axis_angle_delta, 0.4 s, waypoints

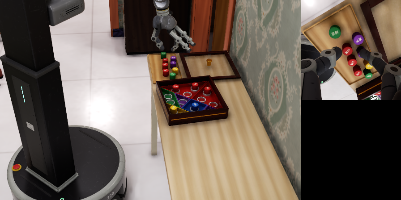R 534 -234 773, 4 -15 -99, 23 -96 15, 36, tips 0 -31 176, 30 124 157, 0 28 178, -30 125 157. Base. Camera -956 -1279 1814, 63 49 -60, 61 -79 0

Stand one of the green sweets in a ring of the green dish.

position: 2.0 3.7 -1.4; rotation: 0.00 0.01 -1.00 8.4; gripper: 3.5; thumb: 0.0 0.0 0.0; index: 0.0 0.0 0.0; middle: 0.0 -0.1 0.0; ring: 0.0 0.0 0.0
base: 0.0 0.0 0.0
